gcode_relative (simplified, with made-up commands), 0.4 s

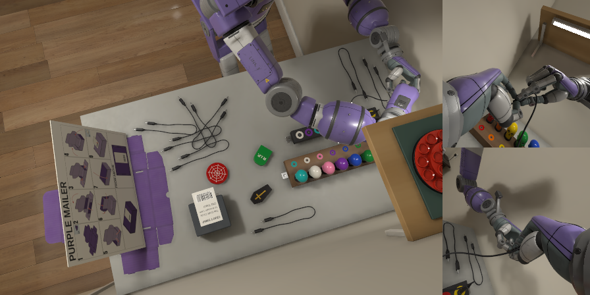R 532 154 231, -1 57 -82, -42 74 52, 0, tips 15 36 124, 16 55 126, 7 44 65, -10 42 57. L 538 160 214, 55 -80 -24, -82 -47 -32, 2, tips 18 -34 107, 19 -56 108, 7 -45 63, -10 -43 55. Base. Camera 522 -535 1181, -19 14 -97, 58 81 1

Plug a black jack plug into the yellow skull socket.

T1 M100 (middle) 0.0 1.1 -1.4
T1 M100 (ring) 0.0 1.0 -1.6
T2 G91 G1 X0.0 Y0.0 Z0.0 A0.0 B0.0 C0.0 S10.1
T2 M100 (thumb) -0.1 6.3 1.3
T2 M100 (index) -1.3 -8.2 0.3
T2 M100 (middle) 0.0 0.5 4.6
T2 M100 (ring) 0.0 2.0 5.1
